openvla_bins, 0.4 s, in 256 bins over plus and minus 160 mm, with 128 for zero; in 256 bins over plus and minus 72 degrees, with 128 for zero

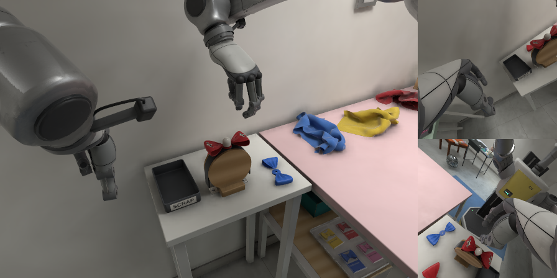R 81 -72 583, 9 82 57, 50 45 -74, 21, tips 16 32 134, 25 70 135, 7 69 135, -10 43 71. L -161 71 421, 8 83 56, 41 48 -77, 19, tips 16 -26 122, 17 -75 123, 7 -47 80, -11 -43 72. Base. Camera 520, -7 -83 -56

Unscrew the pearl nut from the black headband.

107 150 145 132 172 158 58 128 128 128 128 128 128 128 128 128 128 128 128 128 128 128 128 128 128 47 128 128 128 128 128 128 128 128 128 128 128 128 128 128 128
